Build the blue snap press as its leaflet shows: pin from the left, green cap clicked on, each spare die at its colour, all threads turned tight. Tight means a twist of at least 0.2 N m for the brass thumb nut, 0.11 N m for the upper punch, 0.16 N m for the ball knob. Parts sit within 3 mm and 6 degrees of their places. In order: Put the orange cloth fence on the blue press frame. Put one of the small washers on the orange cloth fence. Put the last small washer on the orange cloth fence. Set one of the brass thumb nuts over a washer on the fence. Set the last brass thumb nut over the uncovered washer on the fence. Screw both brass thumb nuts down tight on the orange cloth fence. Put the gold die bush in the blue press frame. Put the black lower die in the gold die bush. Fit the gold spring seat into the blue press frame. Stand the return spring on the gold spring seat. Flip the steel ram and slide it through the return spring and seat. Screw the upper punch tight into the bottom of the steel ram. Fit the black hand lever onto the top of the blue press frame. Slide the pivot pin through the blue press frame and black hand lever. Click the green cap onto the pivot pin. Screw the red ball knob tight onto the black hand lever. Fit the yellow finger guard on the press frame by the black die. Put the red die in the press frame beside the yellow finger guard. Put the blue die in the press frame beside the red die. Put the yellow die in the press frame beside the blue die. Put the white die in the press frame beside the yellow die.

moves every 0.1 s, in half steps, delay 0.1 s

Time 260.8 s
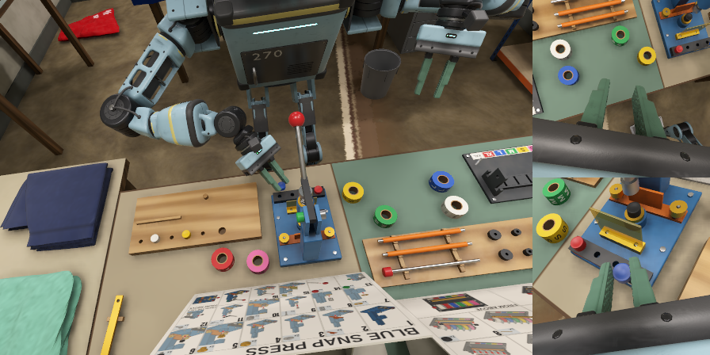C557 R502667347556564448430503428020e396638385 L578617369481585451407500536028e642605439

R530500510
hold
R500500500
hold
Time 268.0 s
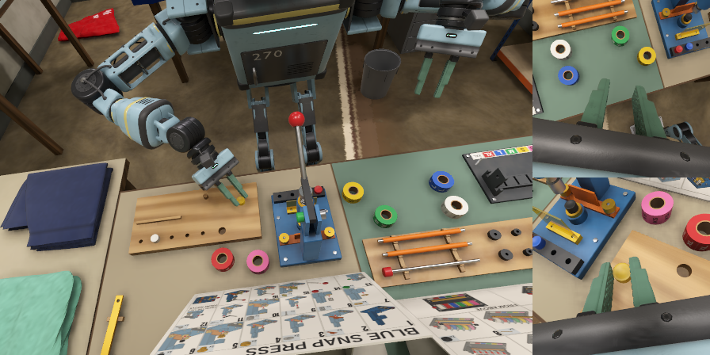C557 R476666337555566448430502429020e375627398 L578617369481585451407500536028e642605439

R599508548e564536449
R596506545e569538452
R577506537e560532462
R553506527
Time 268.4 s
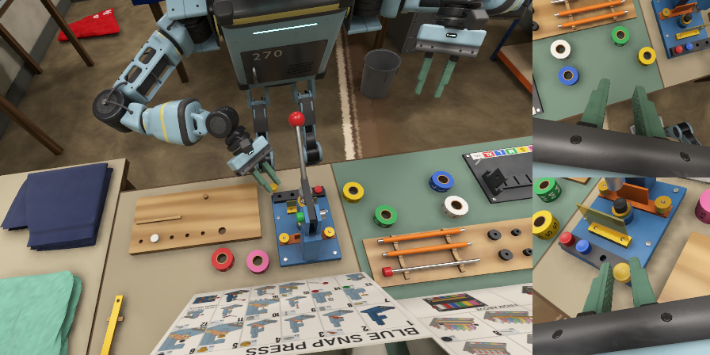C557 R495668346555566448430503429020e389634388 L578617369481585451407500536028e642605439

R527502514
hold
R500500500
hold
R502500499
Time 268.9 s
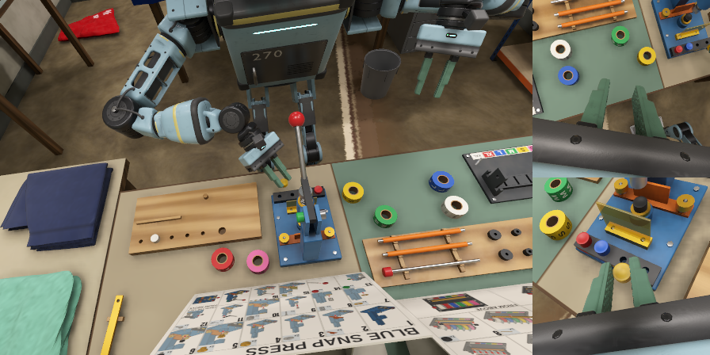C557 R499668348555566448430503429020e392636387 L578617369481585451407500536028e642605439

R516502486
R528506472
R526512474
R517516484
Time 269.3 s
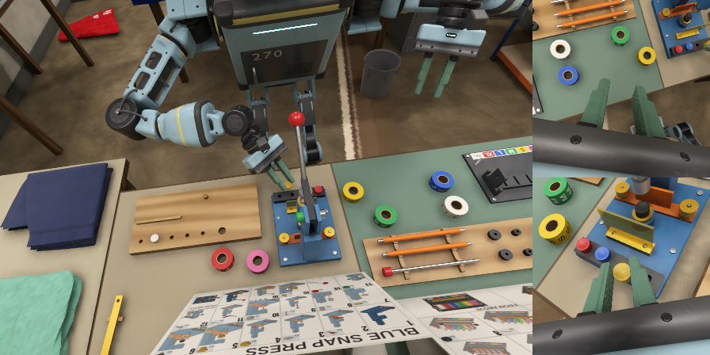C557 R503669344555566449430503429020e397637384 L578617369481585451407500536028e642605439

R508514494
R502510499
R500508500
R500510500
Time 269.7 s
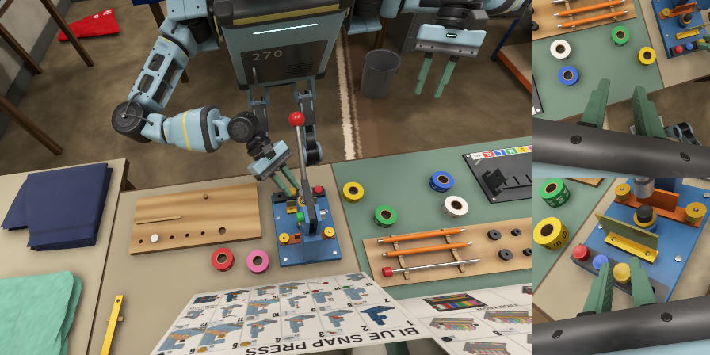C557 R504672343555566448430503429020e398639384 L578617369481585451407500536028e642605439

hold
hold
hold
R500506500
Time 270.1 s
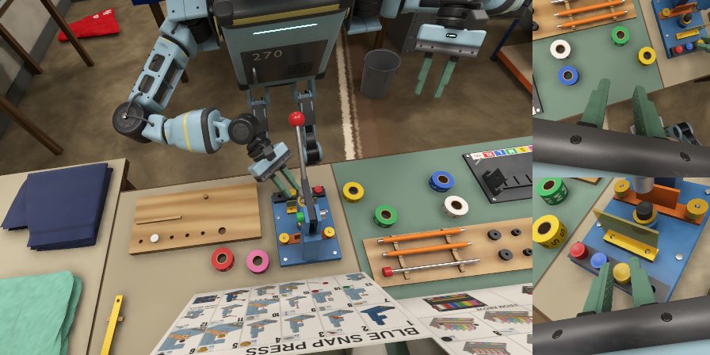C557 R504673343555566448430503429020e398639384 L578617369481585451407500536028e642605439

R500514500
R499512502
R499506502502500501510
R500506500502500501509
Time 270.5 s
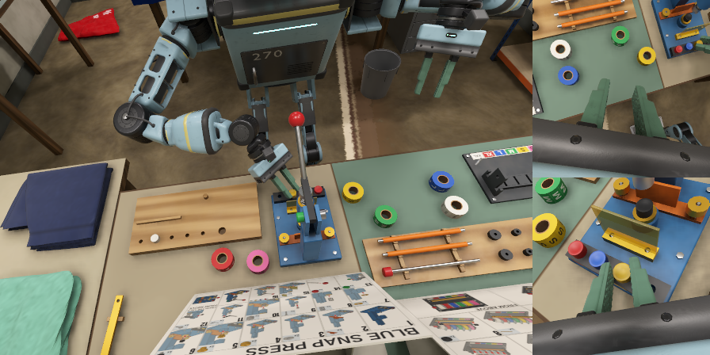C557 R504674343555565448430503429020e398640385 L578617369481585451407500536028e642605439

hold
R500500500
hold
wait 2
R483480510500500500505e483480502
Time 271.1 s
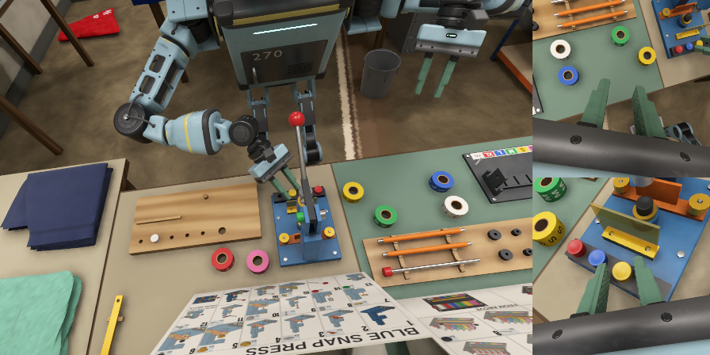C557 R504675343555566448430503429029e398640385 L578617369481585451407500536028e642605439

R462460517
R429462501
R400478479
R387486465e416450556
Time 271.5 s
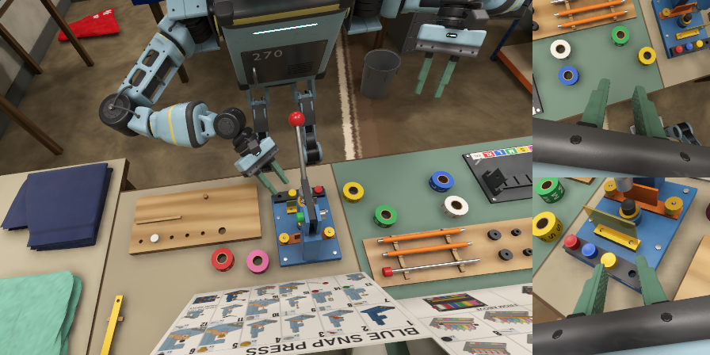C557 R490668343555566448430503429034e385633391 L578617369481585451407500536028e642605439

R385490458e424448558
R385494456499500502500e434452559
R385494458
R385494458
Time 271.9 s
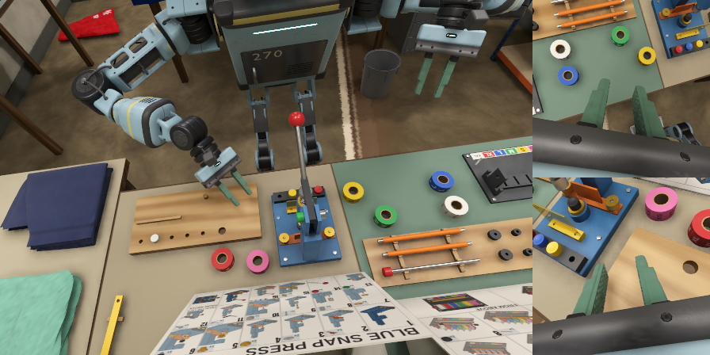C557 R465666334554566448430502429034e370622404 L578617369481585451407500536028e642605439

R385494458
R383494458
R383492456
R385494456498498499500
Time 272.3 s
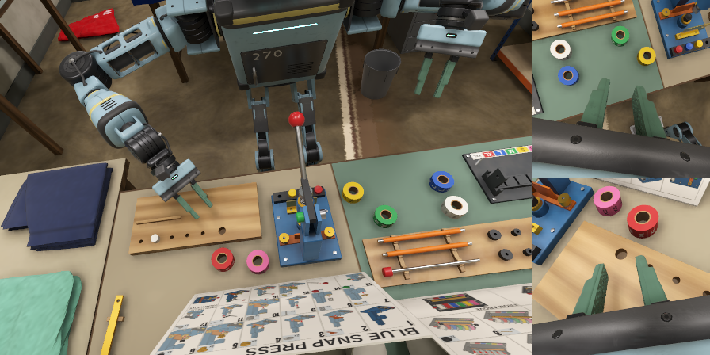C557 R440664324555566448430502429034e363617414 L578617369481585451407500536028e642605439

R385496458
R386496461499500502500
R396500463
R428520474
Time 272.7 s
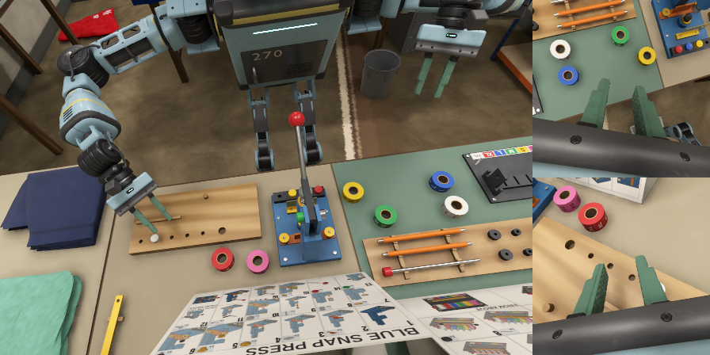C557 R415663316555565448430502428034e362617417 L578617369481585451407500536028e642605439

R464540486
R489530495
R498510499
hold
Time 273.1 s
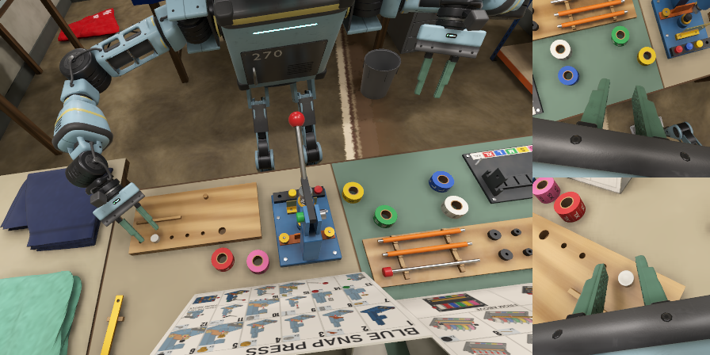C557 R411669314555565448430502428034e362619416 L578617369481585451407500536028e642605439

hold
R502518499
R502534499
R502538501e504506493
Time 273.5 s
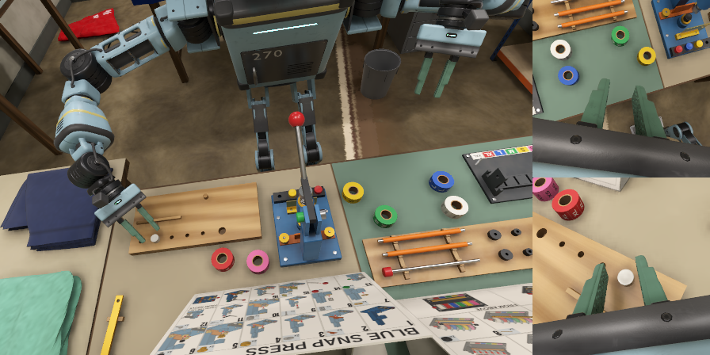C557 R411673314555565448430502428034e363620416 L578617369481585451407500536028e642605439

R500532500
R500518500498500499500
R500508500
hold
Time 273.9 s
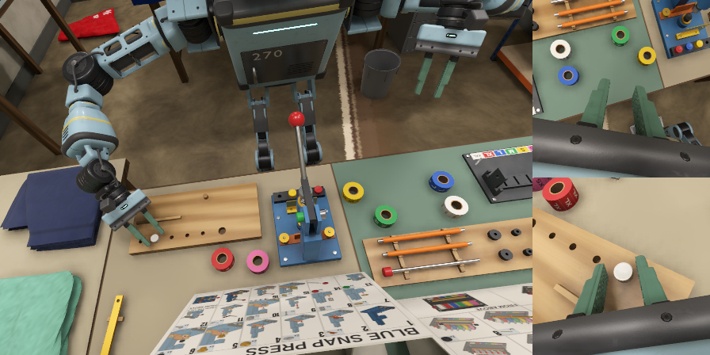C557 R411677314555565448430501428034e363621415 L578617369481585451407500536028e642605439

R500500500
R500500500500500500477
hold
hold
hold
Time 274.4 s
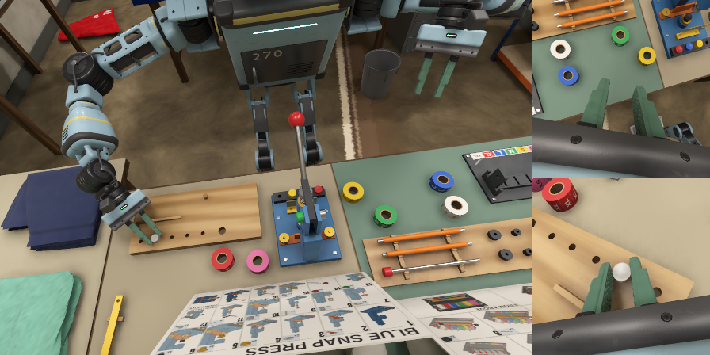C557 R411677314555565448430501428020e363621415 L578617369481585451407500536028e642605439

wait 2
R500474500
R506448502
R524432511
R548438521
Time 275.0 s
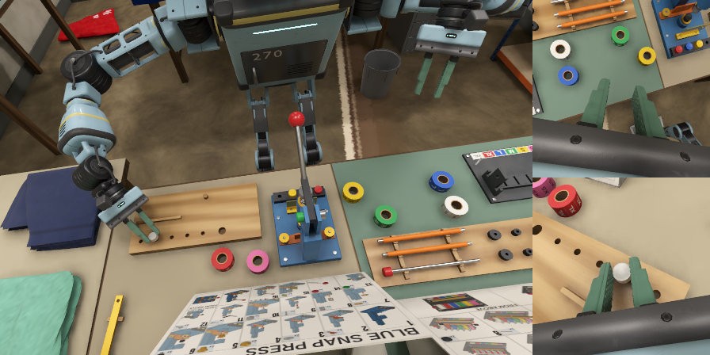C557 R412670314555565448430501428020e362618417 L578617369481585451407500536028e642605439

R577464531
R597492539
R604504543501500498500
R606506545
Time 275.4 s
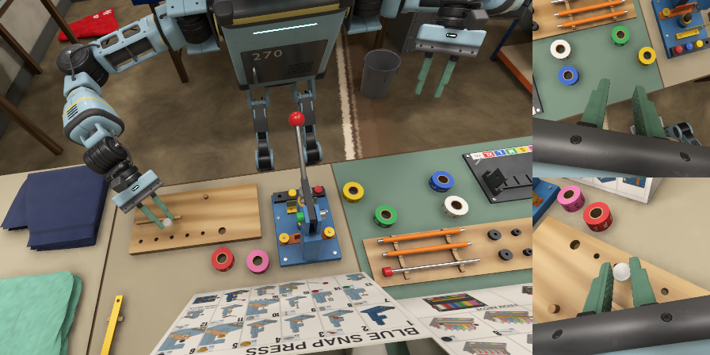C557 R429664321555565447430501428020e362616417 L578617369481585451407500536028e642605439

R606508545e513506475
R606508543e517510467
R604506543502500499500e523516461
R604506543
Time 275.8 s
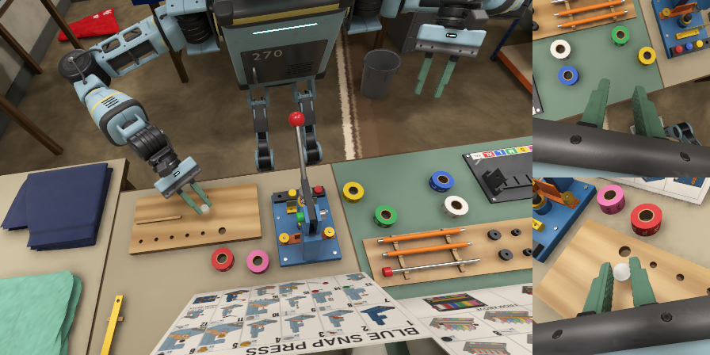C557 R452665331555565448430501428020e366619410 L578617369481585451407500536028e642605439

R602506542
R602506542
R602508542e552538446
R597506541e558536445
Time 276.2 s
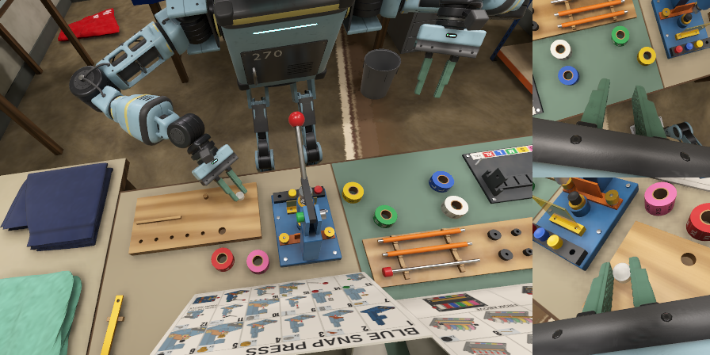C557 R475667341555566448430502429020e375627398 L578617369481585451407500536028e642605439

R578506534e551532458
R554504523e539524471
R528500512e521512485
Re505504495
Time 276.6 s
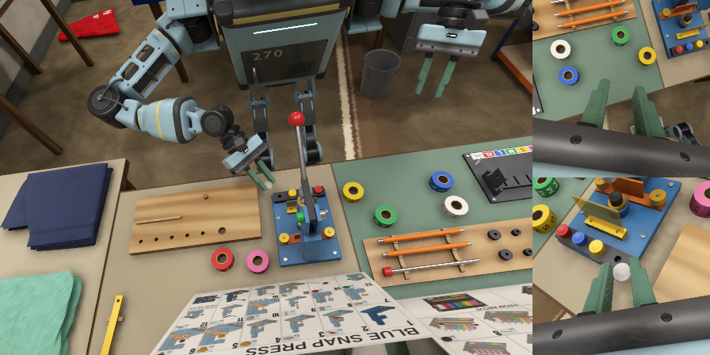C557 R490668347555566448430502429020e384632392 L578617369481585451407500536028e642605439

R500500500
hold
hold
hold
R514502485
